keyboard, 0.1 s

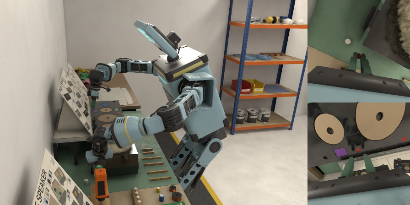R -366 658 1692, -13 99 -4, 22 -1 -97, 30. L -235 758 1130, -14 97 21, 88 2 48, 12. Base. Camera 835, 1 34 94, 100 -3 0

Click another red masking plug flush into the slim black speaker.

R> d5 r2 w11 e3 l1 L> r23 w1 x12
